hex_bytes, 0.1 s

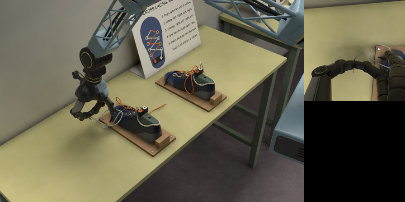R -258 979 1111, -22 98 3, 70 14 70, 0, tips 0 -12 158, 30 95 176, 0 7 161, -30 97 176. Base. Camera 1087, -1 63 77, 100 2 0

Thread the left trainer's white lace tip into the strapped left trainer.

7E68807E58567DD6BCFF2800800800800800800800800800800800800800800800
